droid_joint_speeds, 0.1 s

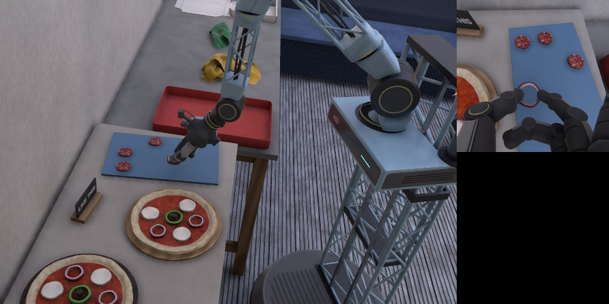R joints 22 47 2 131 7 -31 86, 631 -221 94, 51 -23 -83, -42 -91 0, 23, tips 0 -28 176, 30 128 154, 0 18 179, -30 -25 119. Torso joints 710. Camera 908 1061 1162, -26 -74 -62, -96 24 12

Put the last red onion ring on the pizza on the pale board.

[-0.51, 0.02, -0.02, -0.04, 0.44, 0.00, -0.03, 0.95, 0.000, 0.000, 0.000, 0.000, 0.000, 0.000, 0.000, 0.000, 0.000, 0.000, 0.000, 0.000, 0.006]
